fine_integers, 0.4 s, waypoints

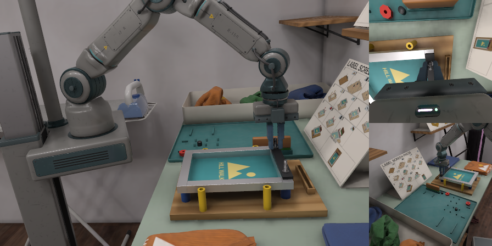R 556 -322 902, 0 0 -100, 94 -33 0, 14. Base. Camera 148 -1045 1256, 20 93 -32, 96 -25 -10
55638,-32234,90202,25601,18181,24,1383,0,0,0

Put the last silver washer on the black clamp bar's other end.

55659,-32243,90081,25596,18172,36,2483,1,0,-2
